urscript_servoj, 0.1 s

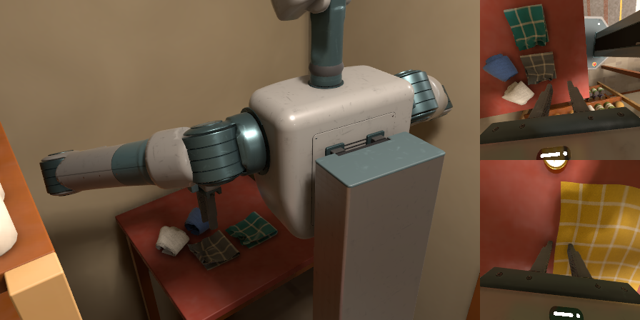R joints 53 55 -94 108 -124 67 52, 462 -325 13, 0 -2 -100, 17 -99 3, 40. L joints 69 45 -93 138 -109 89 11, 369 180 194, -7 0 -100, -99 -14 7, 39. Torso joints 874. Base. Camera -601 459 980, 80 -32 -50, -41 -91 -7
servoj([0.9337, 0.9530, -1.6371, 1.8914, -2.1641, 1.1764, 0.9130]) # right
rq_move(176) # right
servoj([1.2089, 0.7815, -1.6294, 2.4055, -1.9083, 1.5471, 0.2000]) # left
rq_move(178) # left
set_torso([0.874])
set_base([0.000, 0.000, 0.0000])

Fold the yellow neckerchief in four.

servoj([0.9348, 0.9546, -1.6368, 1.8885, -2.1603, 1.1748, 0.9079]) # right
rq_move(182) # right
set_base([0.000, 0.000, 0.0004])
